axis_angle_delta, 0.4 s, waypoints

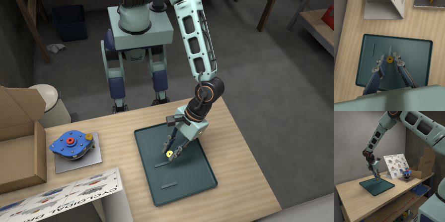R 629 4 82, 19 -38 -91, -90 -43 -1, 23. Base. Camera 905 -142 806, -51 21 -83, 27 96 8

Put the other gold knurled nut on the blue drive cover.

position: -4.2 -13.8 3.2; rotation: 0.85 0.46 -0.27 9.3; gripper: 0.0
